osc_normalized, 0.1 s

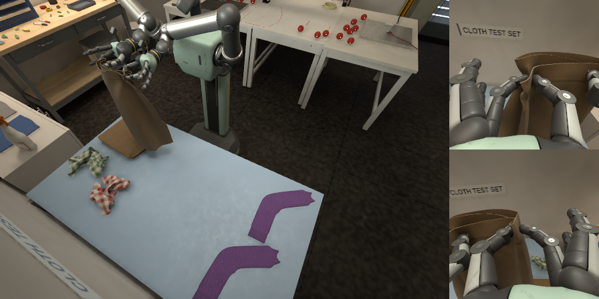R 633 -78 1330, 100 -1 -3, -1 -100 1, 2, tips 0 -22 143, 23 78 145, 0 -2 143, -23 78 145. L 635 60 1314, 100 -1 -4, -1 -100 -1, 1, tips 0 20 144, 23 -77 145, 0 2 145, -23 -77 146. Base. Camera 1097 765 1824, -53 -29 -80, -49 87 0

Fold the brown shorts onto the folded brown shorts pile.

[0.000, 0.000, 0.000, 0.000, 0.000, 0.000, 1.00, 0.000, 0.000, 0.000, 0.000, 0.000, 0.000, 0.000, 0.000, 0.000, 0.000, 0.000, 0.000, 0.000, 0.000, 0.000, 0.000, 0.000, 0.000, 1.00, 0.000, 0.000, 0.000, 0.000, 0.000, 0.000, 0.000, 0.000, 0.000, 0.000, 0.000, 0.000, -0.085, -0.148, -0.001]
